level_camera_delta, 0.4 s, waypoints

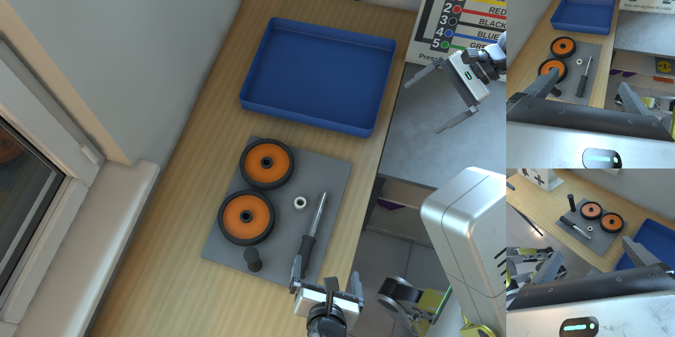R 294 896 557, -76 60 -24, -43 -19 88, 110. L 60 950 213, 8 60 80, 94 21 -25, 110. Base. Camera 1246, -8 90 42, 100 9 0

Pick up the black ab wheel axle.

R500500499500500500500 L500499498500500500500 B508500491
